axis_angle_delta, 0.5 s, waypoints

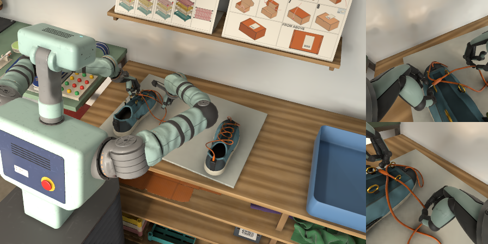R 614 -81 49, -34 27 -90, 94 6 -33, 0, tips 15 31 91, 16 43 92, 5 37 56. L 613 59 66, -18 -49 -85, -98 -3 22, 5, tips 15 -26 91, 15 -53 92, 5 -36 63. Base. Camera -445 -619 1123, 66 28 -70, 43 -90 5

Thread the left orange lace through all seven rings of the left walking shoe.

right position: 0.0 0.0 0.0; thumb: 0.0 0.3 -0.1; index: 0.0 -0.4 -0.2; middle: 0.0 0.0 0.0
left position: 0.0 0.0 0.0; gripper: 0.0; thumb: 0.0 -0.4 0.0; index: 0.1 0.7 0.0; middle: 0.0 0.0 0.0
base: 0.0 0.0 0.0
